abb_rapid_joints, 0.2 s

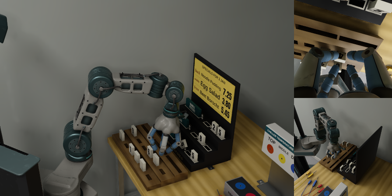R joints -12 65 16 91 18 83 86, 401 -255 105, -14 12 -98, -91 -40 8, 36, tips 0 -28 157, 27 0 157, 0 27 157, -27 0 157. Torso joints 537. Base. Camera -805 -851 1101, 76 42 -49, 49 -87 0
MoveAbsJ [-12.5,65.4,15.8,91.3,17.8,82.9,86.4], vmax, fine, tool0;
g_MoveTo 35.6;
Set_thumb [0.0,-27.6,157.1];
Set_index [26.9,0.0,157.3];
Set_middle [0.0,26.9,157.4];
Set_ring [-27.3,0.0,157.4];
Set_torso [537.2];
Set_base [0.0,0.0,0.0];

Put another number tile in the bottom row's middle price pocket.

MoveAbsJ [-11.3,61.1,15.6,93.0,29.4,84.5,89.1], vmax, fine, tool0;
g_MoveTo 35.9;
Set_thumb [0.0,-27.3,157.1];
Set_index [26.5,0.0,157.4];
Set_middle [0.0,26.8,157.4];
Set_ring [-26.9,0.0,156.9];
